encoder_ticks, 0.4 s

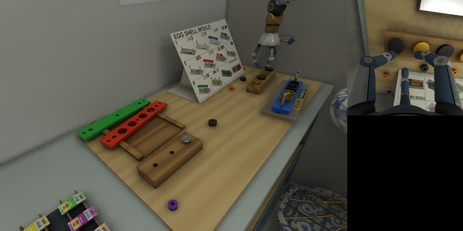R joints 16 41 -3 90 3 49 -94, 552 -160 84, 0 0 -100, 28 96 0, 46, tips 0 -31 147, 27 16 146, -26 15 147. Torso joints 550. Base. Camera 203 824 425, 60 -58 -55, -72 -70 -5
2225,2514,2009,3074,2082,2603,982,46,0,-31,147,27,16,146,-26,15,147,550,0,0,2048

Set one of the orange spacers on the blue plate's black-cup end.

2258,2696,2013,2742,2086,2744,983,46,0,-31,147,26,16,146,-26,15,147,550,0,0,2048
